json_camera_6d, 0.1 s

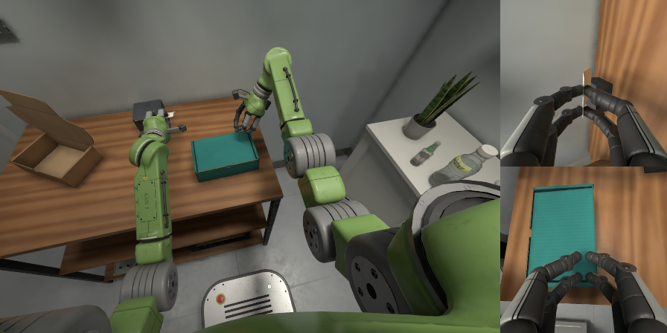R -33 -144 758, -45 62 65, -26 -78 57, 4, tips 19 -10 147, 18 10 146, -18 10 146, -18 -10 147. L -315 -171 716, -23 -56 79, 9 80 60, 0, tips 19 5 146, 18 -7 146, -18 -7 146, -18 5 146. Base. Head -12 56. Camera 1469, 0 -56 -83
{"right": {"position": [-0.033, -0.144, 0.758], "rotation": [-0.857, -0.085, -0.508, -0.258, -0.782, 0.567], "gripper": 0.004, "thumb": [0.019, -0.010, 0.147], "index": [0.018, 0.010, 0.146], "middle": [-0.018, 0.010, 0.146], "ring": [-0.018, -0.010, 0.147]}, "left": {"position": [-0.315, -0.171, 0.716], "rotation": [0.969, -0.207, 0.137, 0.086, 0.799, 0.595], "gripper": 0.000, "thumb": [0.019, 0.005, 0.146], "index": [0.018, -0.007, 0.146], "middle": [-0.018, -0.007, 0.146], "ring": [-0.018, 0.005, 0.146]}, "base": [0.000, 0.000, 0.000], "head": [-0.214, 0.980]}

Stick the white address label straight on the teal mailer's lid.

{"right": {"position": [-0.033, -0.145, 0.759], "rotation": [-0.857, -0.085, -0.508, -0.258, -0.783, 0.567], "gripper": 0.004, "thumb": [0.019, -0.010, 0.146], "index": [0.018, 0.010, 0.146], "middle": [-0.018, 0.010, 0.147], "ring": [-0.018, -0.010, 0.147]}, "left": {"position": [-0.261, -0.153, 0.705], "rotation": [0.969, -0.208, 0.135, 0.087, 0.794, 0.601], "gripper": 0.000, "thumb": [0.019, -0.001, 0.143], "index": [0.018, 0.005, 0.140], "middle": [-0.018, 0.006, 0.141], "ring": [-0.018, -0.006, 0.140]}, "base": [0.000, 0.000, 0.000], "head": [-0.214, 0.980]}
